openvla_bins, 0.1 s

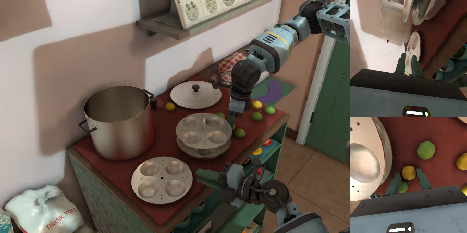R 202 25 1055, -11 77 62, 25 -58 77, 42. L 75 169 826, -82 -14 55, 20 84 51, 16. Base. Camera 699, -4 -80 -60

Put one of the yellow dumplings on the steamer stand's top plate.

128 129 129 128 128 128 91 128 128 128 128 128 128 36 128 128 128
